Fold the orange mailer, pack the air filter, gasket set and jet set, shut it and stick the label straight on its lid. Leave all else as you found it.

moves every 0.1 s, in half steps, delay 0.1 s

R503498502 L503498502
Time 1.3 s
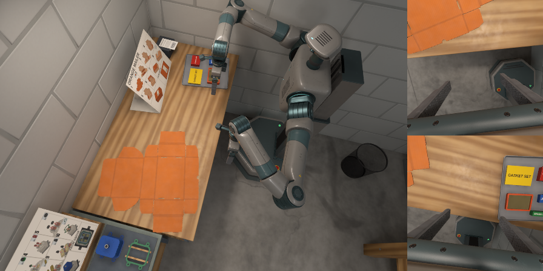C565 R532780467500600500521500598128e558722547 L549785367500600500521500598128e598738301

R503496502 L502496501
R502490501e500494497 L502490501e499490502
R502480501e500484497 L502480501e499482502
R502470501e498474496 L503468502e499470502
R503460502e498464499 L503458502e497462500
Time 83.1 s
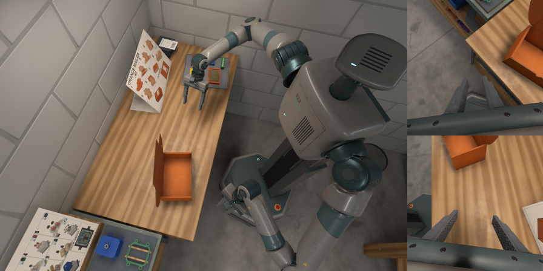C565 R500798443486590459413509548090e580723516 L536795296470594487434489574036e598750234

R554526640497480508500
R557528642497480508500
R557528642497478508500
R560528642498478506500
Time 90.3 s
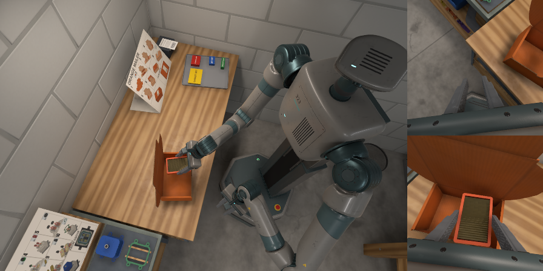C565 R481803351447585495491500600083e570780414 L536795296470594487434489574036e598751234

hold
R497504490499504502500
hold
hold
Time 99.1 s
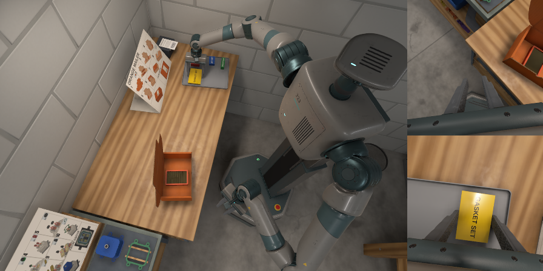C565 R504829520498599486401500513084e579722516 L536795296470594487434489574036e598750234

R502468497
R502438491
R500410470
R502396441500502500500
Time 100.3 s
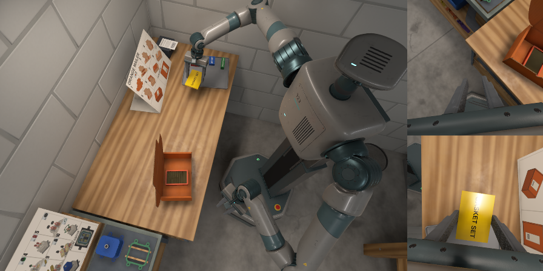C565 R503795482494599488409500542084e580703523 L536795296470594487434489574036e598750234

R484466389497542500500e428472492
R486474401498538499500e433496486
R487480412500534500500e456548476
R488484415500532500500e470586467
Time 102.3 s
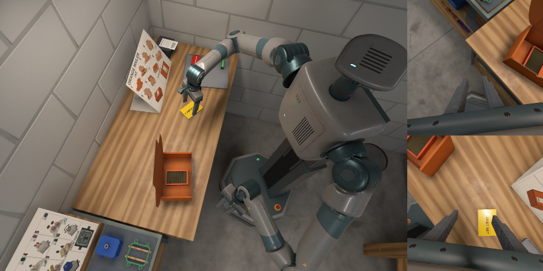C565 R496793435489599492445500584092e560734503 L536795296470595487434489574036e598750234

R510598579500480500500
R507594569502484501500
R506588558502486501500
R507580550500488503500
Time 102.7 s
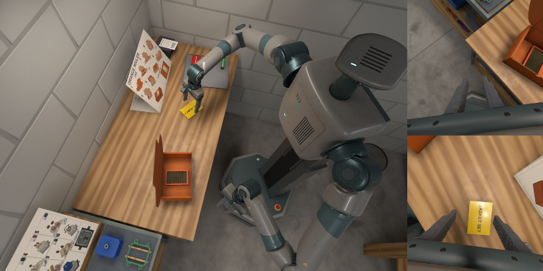C565 R497809448490599491436501577096e568730509 L536795296470594487434489574036e598750234

R506556535
hold
R504508505502498501500
hold
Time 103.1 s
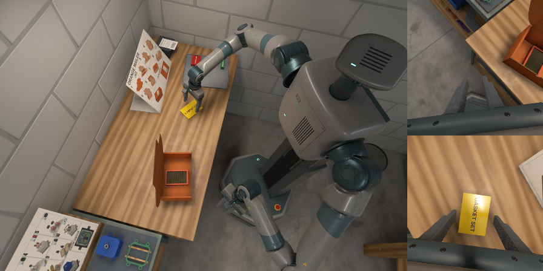C565 R497820455490599490432500574096e571730510 L536795296470594487434489574036e598750234

hold
R501498498500500500500
hold
hold
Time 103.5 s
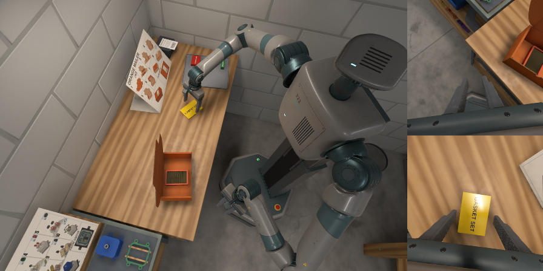C565 R498821455490599491432500573096e571731509 L536795296470594487434489574036e598750234

R502518497
R504540495
R504554495
R503552500
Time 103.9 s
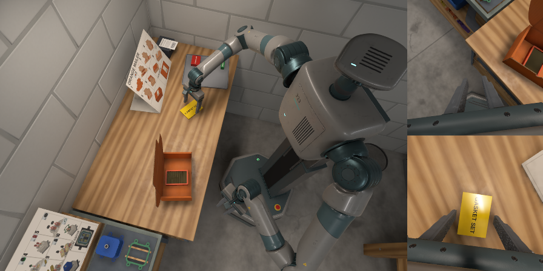C565 R498825455490599490432500573096e571732508 L536795296470594487434489574036e598750234

R503534500
R503516500500500500497
hold
R503500500500500500497
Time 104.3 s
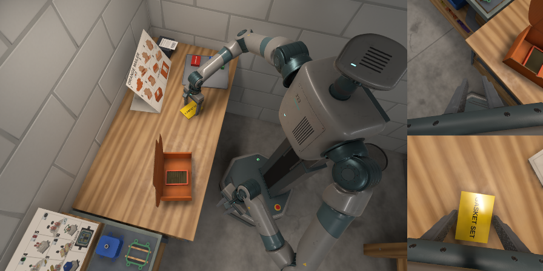C565 R498830455490599490432500573093e572736506 L536795296470594487434489574036e598750234

hold
R501498498500500500497
hold
R501498498500500500497
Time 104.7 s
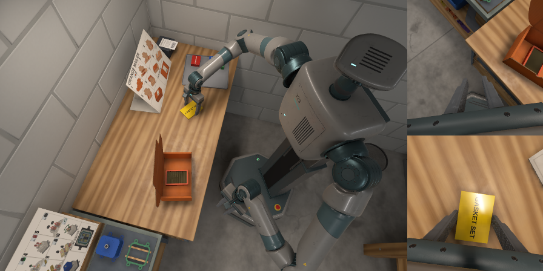C565 R498831455490599490432500573088e572736506 L536795296470594487434489574036e598750234

hold
R503498500500500500497
hold
R503492500
R502470497
R500442490
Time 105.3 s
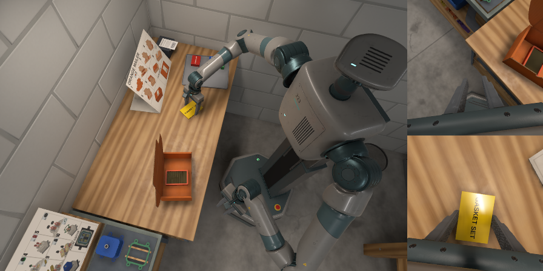C565 R498831455490599490432501573083e572736506 L536795296470594487434489574036e598750234

R498418470e485482509
R496406444
R492404413500504500500
R489408390500508500500
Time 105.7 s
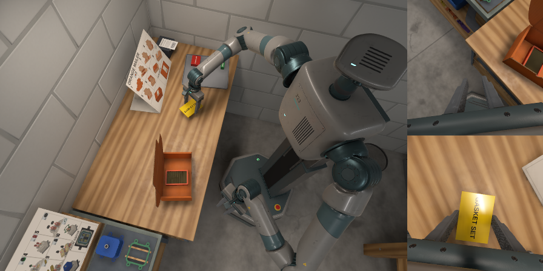C565 R497820451490599490432500573083e570733508 L536795296470594487434489574036e598751234

R489416373500514500500
R490426366500520500500
R489438360500524500500
R487450356500528500500
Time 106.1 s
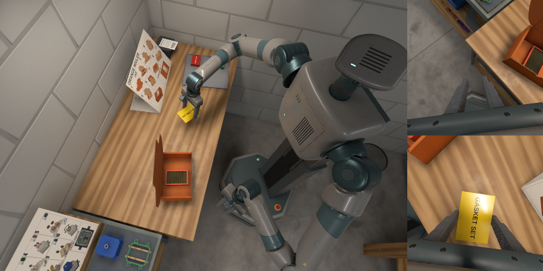C565 R495806432489599491437500578083e562740499 L536795296470594487434489574036e598751234

R484466351500530500500
R479478347500532500500
R477490346500532500500e422550359
R474498346500530500500e416526370
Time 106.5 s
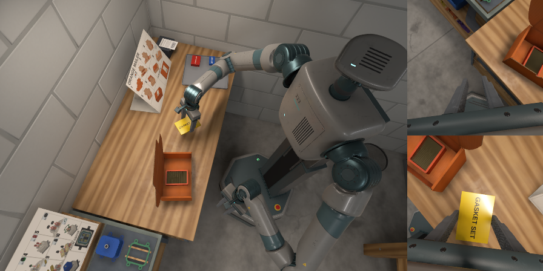C565 R492800409488599493451500587083e550753479 L536795296470594487434489574036e598751234

R473506348499528502500e418514374
R472510350499528502500e433518365
R474512351499530502500e450522352
R474512351499530502500
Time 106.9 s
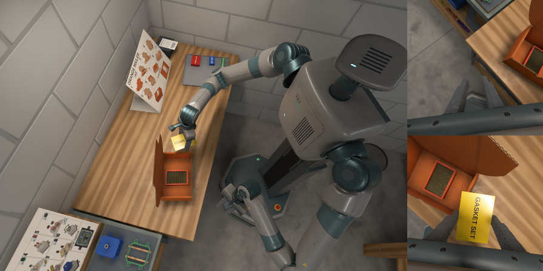C565 R488801383487599496467500594083e537758457 L536795296470595487434489574036e598750234

R472514350499532502500
R470518353499532502500
R470522366499532502500
R472524385499530502500
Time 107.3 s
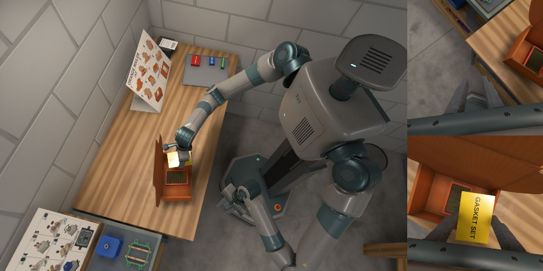C565 R483803359486599498484500599083e531761431 L536795296470594487434489574036e598750234

R481518423499522502500
hold
hold
hold
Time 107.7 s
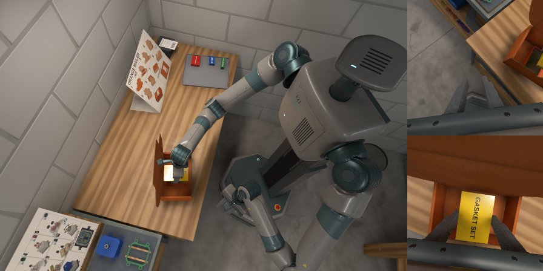C565 R479807343486599500498500600083e530760414 L536795296470595487434489574036e598750234

hold
hold
hold
hold
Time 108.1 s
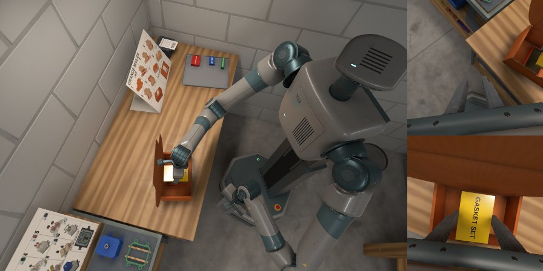C565 R479807343486599500499500600083e530760414 L536795296470594487434489574036e599750234

R500500503
R501500506
hold
hold
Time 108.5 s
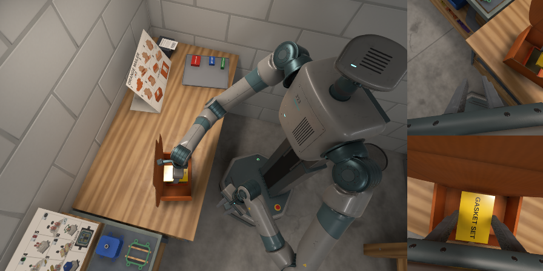C565 R479807343486599500499500600083e530760415 L536795296470594487434489574036e599750234

hold
R502498501
hold
R502514501
R503542502
R505566504
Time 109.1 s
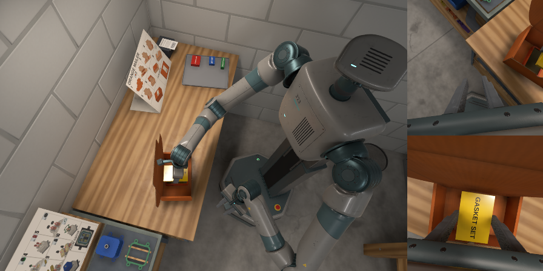C565 R479808343486599500499500600083e531761415 L536795296470594487434489574036e599750234

R505578504
R502574504500500500500
R502564504
R503544502
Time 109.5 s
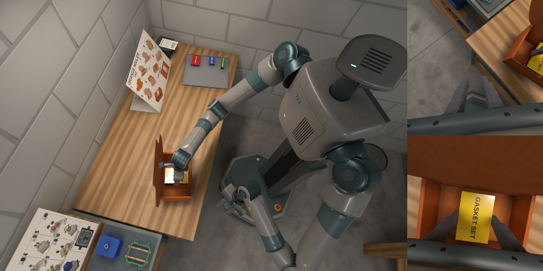C565 R479822344486599500499500600083e535764415 L536795296470594487434489574036e599750234

hold
R502508501
hold
hold
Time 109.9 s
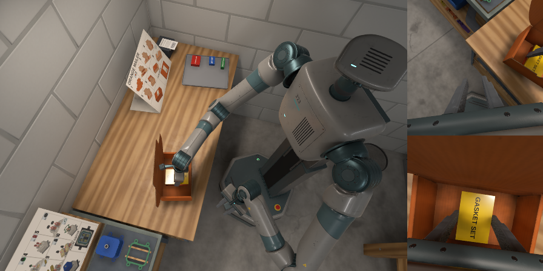C565 R479825344486599500498500600083e535764415 L536795296470594487434489574036e598750234

hold
R502496501500500500512
R502486501e489494501
R502450501
R501414506
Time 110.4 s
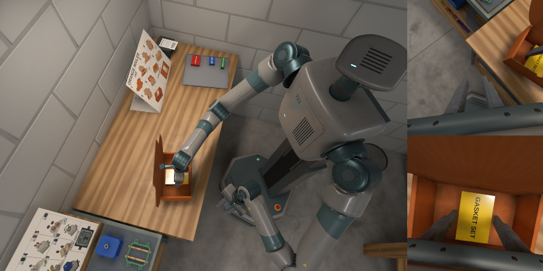C565 R479825344486599500498500600095e535764415 L536795296470594487434489574036e598750234

R499396527
R499404557
R500430598
R503456631500500500497
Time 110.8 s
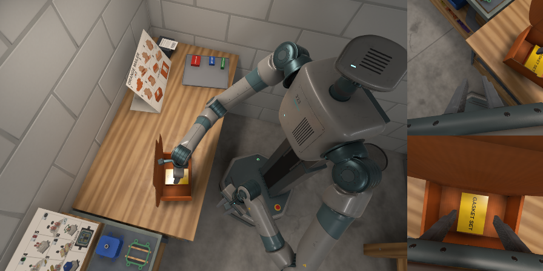C565 R479811347486599500498500600095e532762418 L536795296470595487434489574036e598750234

R510476654
R515488663501500498497e527494642
R521494666
R525500664501502498497
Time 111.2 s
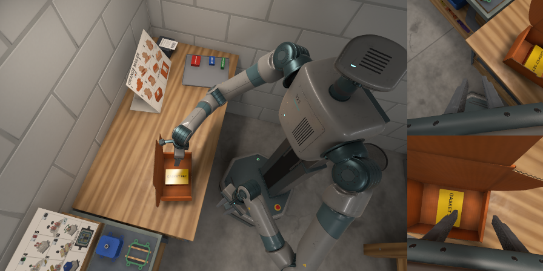C565 R480805370486599499498500600089e534762438 L536795296470595487434489574036e598750234

R529504662502510501500
R531508663502520501497
R533508664503530502500
R531508666505538504497
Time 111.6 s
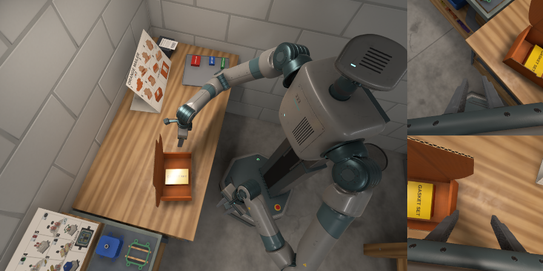C565 R484806396486599500503500600083e543760462 L536795296470595487434489574036e599750234

R531506666508542503500
R530506664508546503497
R531504666506546505500
R533504664506546505497
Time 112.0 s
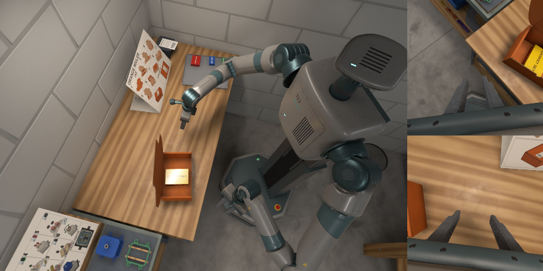C565 R488807423484599506525498597077e556756480 L536795296470594487434489574036e598750234

R535502664506546505500e577450590
R538502663506548505497
R544504663506548505500
R549506659506548505497
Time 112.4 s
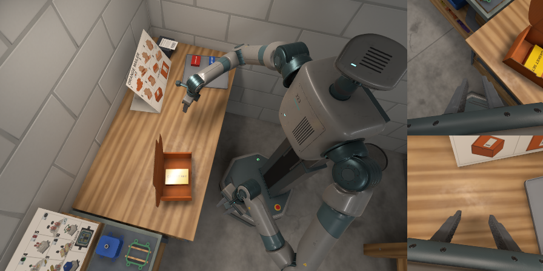C565 R494808450484598513550496587071e569748496 L536795296470594487434489574036e598750234

R553506657506548505500
R556506657506548505497
R561508656506550505500
R563508657506550505497
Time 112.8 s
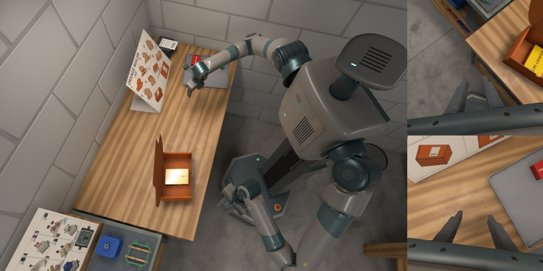C565 R501809477486597519572496570065e584740506 L536795296470594487434489574036e598750234

R564508656508550503500
R563508654508548503497
R563508654508548503500
R563510654508548506497e560490504
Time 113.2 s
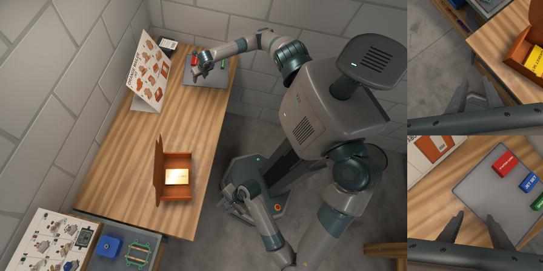C565 R512811506491596526590496544059e601735510 L536795296470594487434489574036e598750234

R563512654508548506500e550492501
R564516653506548505497
R563518647508544503500
R559522639508542503500
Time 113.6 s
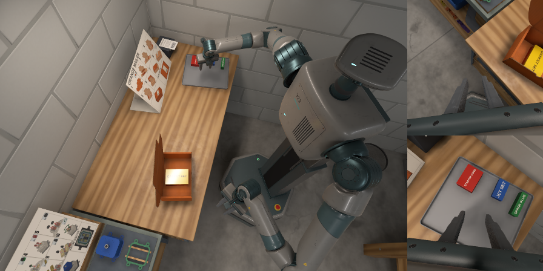C565 R522814531496595531598498518053e609734510 L536795296470594487434489574036e598750234

R556524627506538502500
R550524609505532504500
R535518572503522502500
R520510536
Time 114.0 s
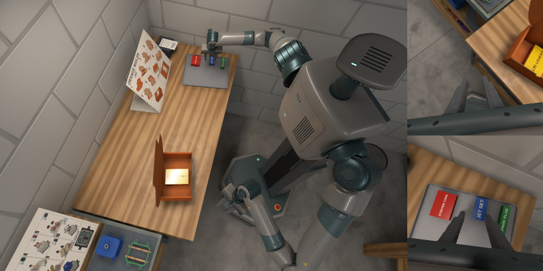C565 R530817550501594533600499499053e610734510 L536795296470594487434489574036e598750234

hold
hold
R501498498
hold
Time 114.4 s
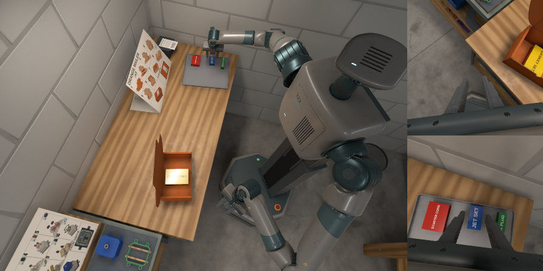C565 R532819555502594534600500493053e610735509 L536795296470594487434489574036e598750234

R504510498e499498502
R507530498
R508546496502498501500
R507552498
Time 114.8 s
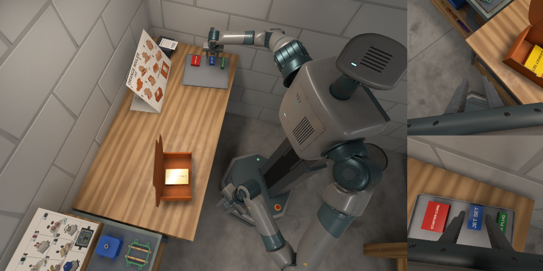C565 R532820555502594534600500494053e610735509 L536795296470594487434489574036e598750234

R504542498
R502526497500500500500
R501510498500500500497
hold
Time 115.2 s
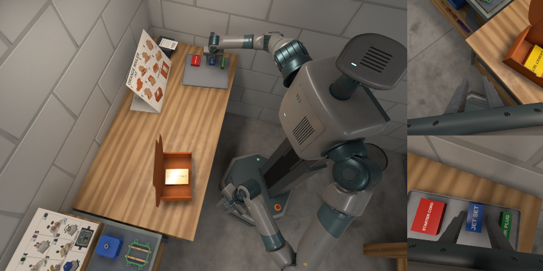C565 R533828555502594534600500494053e609739507 L536795296470594487434489574036e598750234

R503498500500500500497
hold
R503496500500500500497
hold
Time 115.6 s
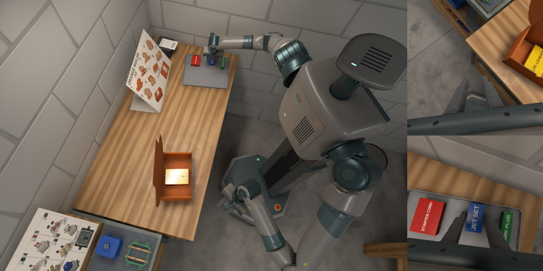C565 R533829555502594534600500494044e609739507 L536795296470594487434489574036e598750234

R501496498500500500497
hold
R501498498500500500497
hold
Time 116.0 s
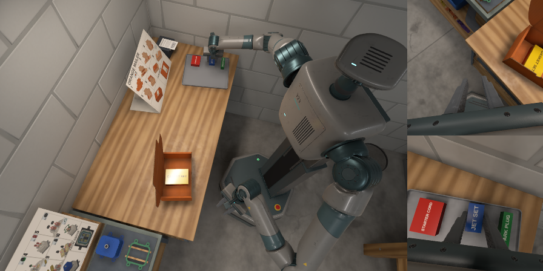C565 R533828555502594534600500494041e609739507 L536795296470594487434489574036e598750234

R503498500500500500497
hold
R502482497
R501456496
R496434476500494500500
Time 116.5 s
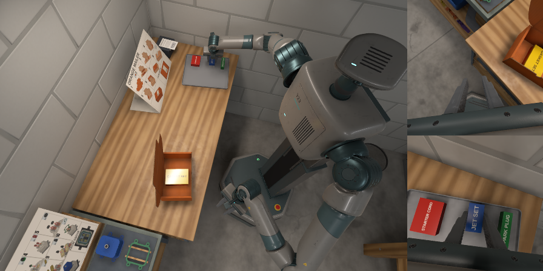C565 R533828555502594534600500494039e609739507 L536795296470594487434489574036e598750234

R487426442500486500500
R476434403500478500500e523480510
R465444375500472500500e514488505
R458456359500468500500e498496503
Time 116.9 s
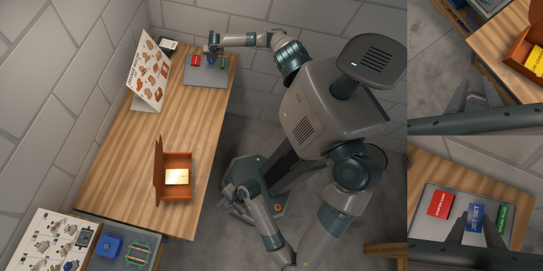C565 R530817545499594535600500502039e612735509 L536795296470594487434489574036e598750234

R451464351500466500500e483504499
R448472348500466500500e470510500
R444476346497464500500e456512499
R444480346497464500500e445516496
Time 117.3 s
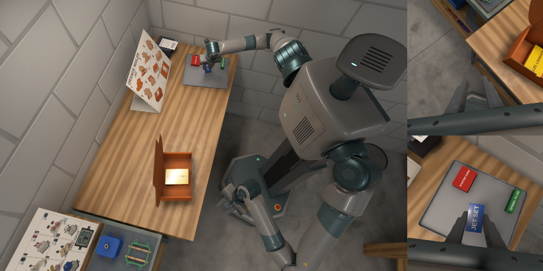C565 R522811521493594534598500521039e611735509 L536795296470594487434489574036e598750234

R444482346497462500500e438520492
R447484343500460500500e430524489
R450484343500458500500e425526485
R453482342500456500500
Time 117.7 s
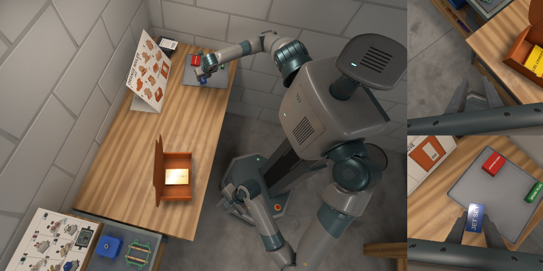C565 R513809496486594532591499542039e602738508 L536795296470594487434489574036e598750234

R454480341497456500500
R457482340497454500500
R458482339497454500500
R459484340498454499500
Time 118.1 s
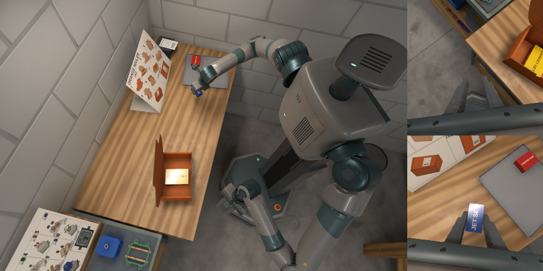C565 R505806470479594527578499563039e589744504 L536795296470594487434489574036e598750234

R459484340498454499500
R459488340498454499500
R459488340499456502500
R459490340499458502500
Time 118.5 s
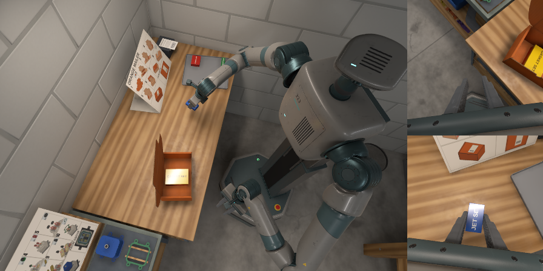C565 R498804444473594521559499581039e575752493 L536795296470594487434489574036e598750234

R459490340499460502500e412542404
R461490338497460500500
R461488338497462500500
R463488338498464499500
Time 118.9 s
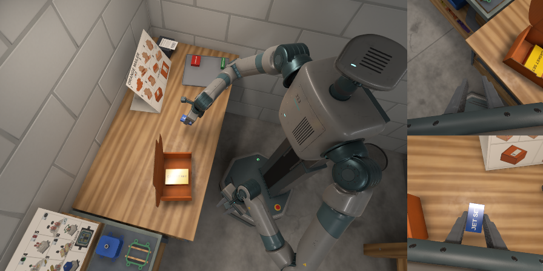C565 R491803417469594514539499592039e561760478 L536795296470594487434489574036e598750234

R465488339500466500500
R468492339500466500500
R471496338499468502500
R473500338499470502500e439504382
